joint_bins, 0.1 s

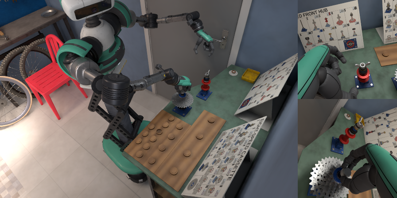R joints 102 34 -122 110 58 -31 50, 442 -4 168, 2 2 -100, 68 73 3, 15, tips 13 33 123, 24 62 124, 7 65 125, -10 41 63, -21 39 56. L joints 37 52 -26 101 73 -67 23, 525 213 271, -8 -42 -90, -98 20 -1, 40, tips 15 -9 117, 15 -85 118, 6 -43 75, -9 -40 66, -21 -39 60. Torso joints 402. Base. Camera 567 -792 995, -26 62 -74, 95 28 -10

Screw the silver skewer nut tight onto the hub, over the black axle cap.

128 128 128 128 128 128 128 2 128 128 128 128 128 128 128 128 128 128 128 128 128 128 127 128 128 128 128 128 128 128 107 128 128 128 128 128 128 128 128 128 128 128 128 128 128 128 128 128 128 128
